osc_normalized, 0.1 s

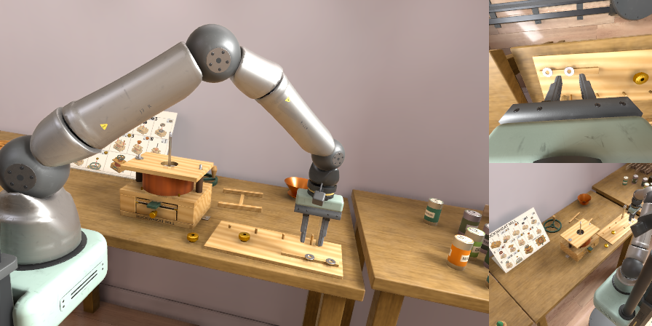R 335 -526 74, 0 1 -100, 1 100 1, 34. Base. Camera -475 -470 499, 94 16 -30, 20 -98 10

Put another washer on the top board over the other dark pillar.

[-0.001, -0.002, -0.037, 0.000, 0.000, 0.000, 0.39, 0.000, 0.000, 0.000]
